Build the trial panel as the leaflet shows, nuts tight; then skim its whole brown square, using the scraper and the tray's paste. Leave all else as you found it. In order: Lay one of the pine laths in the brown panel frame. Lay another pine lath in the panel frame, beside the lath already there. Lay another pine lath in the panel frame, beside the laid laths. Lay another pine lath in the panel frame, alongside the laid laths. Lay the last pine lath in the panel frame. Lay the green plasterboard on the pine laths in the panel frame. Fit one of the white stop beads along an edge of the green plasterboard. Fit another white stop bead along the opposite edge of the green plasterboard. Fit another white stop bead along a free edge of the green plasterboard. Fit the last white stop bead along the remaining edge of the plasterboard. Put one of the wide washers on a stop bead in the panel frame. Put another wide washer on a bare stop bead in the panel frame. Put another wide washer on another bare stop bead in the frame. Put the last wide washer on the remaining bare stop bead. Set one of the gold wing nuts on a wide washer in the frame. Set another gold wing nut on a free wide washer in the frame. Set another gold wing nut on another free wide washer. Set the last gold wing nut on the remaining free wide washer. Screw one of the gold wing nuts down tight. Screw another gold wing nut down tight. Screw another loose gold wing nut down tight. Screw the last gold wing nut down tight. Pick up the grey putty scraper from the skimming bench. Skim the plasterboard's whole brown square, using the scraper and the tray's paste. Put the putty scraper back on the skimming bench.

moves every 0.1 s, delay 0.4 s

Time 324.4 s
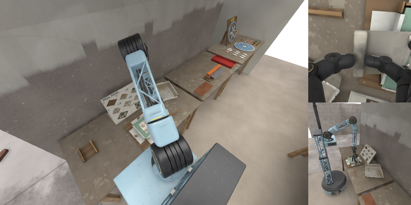C550 R509741420515597520430525433014t500480658i530596675m500517661r470595676e470563391 E457550

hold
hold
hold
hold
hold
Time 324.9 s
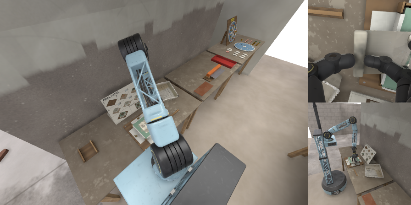C550 R509741420515597520430525433014t500480658i530596675m500517661r470595676e470563391 E457550

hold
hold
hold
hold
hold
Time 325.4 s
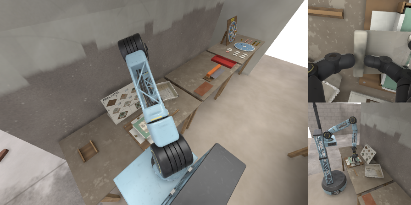C550 R509741420515597520430525433014t500480658i530596675m500517661r470595676e470563391 E457550

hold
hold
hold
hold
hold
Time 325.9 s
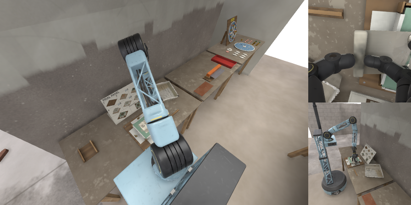C550 R509741420515597520430525433014t500480658i530596675m500517661r470595676e470563391 E457550

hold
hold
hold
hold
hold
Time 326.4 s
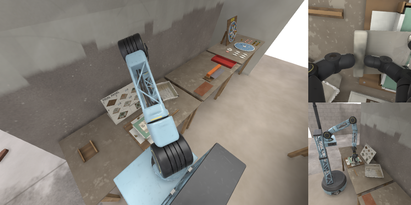C550 R509741420515597520430525433014t500480658i530596675m500517661r470595676e470563391 E457550

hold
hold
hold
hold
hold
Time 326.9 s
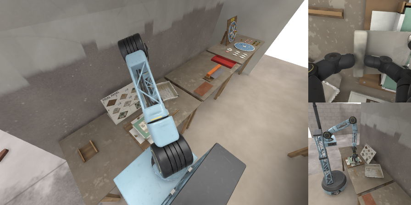C550 R509741420515597520430525433014t500480658i530596675m500517661r470595676e470563391 E457550

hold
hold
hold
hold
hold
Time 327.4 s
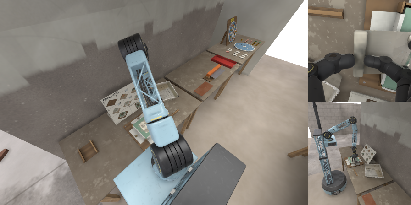C550 R509741420515597520430525433014t500480658i530596675m500517661r470595676e470563391 E457550

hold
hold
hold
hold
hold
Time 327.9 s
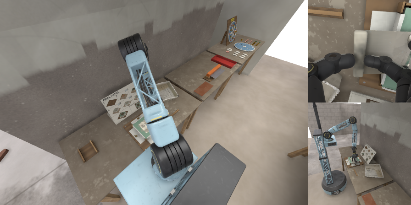C550 R509741420515597520430525433014t500480658i530596675m500517661r470595676e470563391 E457550

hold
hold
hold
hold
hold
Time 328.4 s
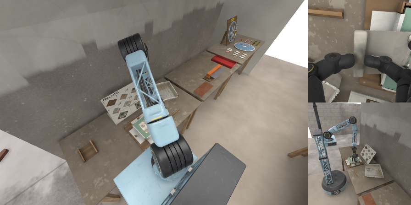C550 R509741420515597520430525433014t500480658i530596675m500517661r470595676e470563391 E457550

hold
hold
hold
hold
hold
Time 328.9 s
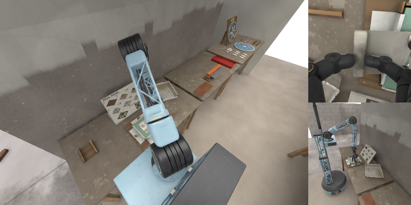C550 R509741420515597520430525433014t500480658i530596675m500517661r470595676e470563391 E457550

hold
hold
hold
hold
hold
